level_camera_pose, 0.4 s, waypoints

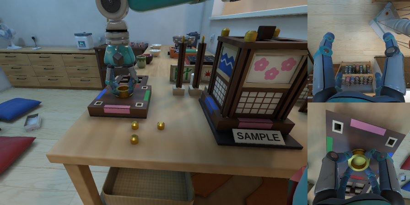R -93 174 391, 0 100 0, -83 0 56, 40, tips 0 -27 123, 27 0 123, 0 27 123, -27 0 123. L -458 -104 -143, 0 100 0, 76 0 65, 126, tips 0 73 123, 73 0 123, 0 -73 123, -73 0 123. Base. Head -41 30. Camera 228, 0 50 87, 100 0 0
R477544348500600500417500556040t500500500i500500500m500500500r500500500 L385474214500600500576500565126t500500500i500500500m500500500r500500500 B500500500 E500500

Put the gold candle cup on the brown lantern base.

R477544348500600500417500556044t500498500i502500500m500502500r498500500
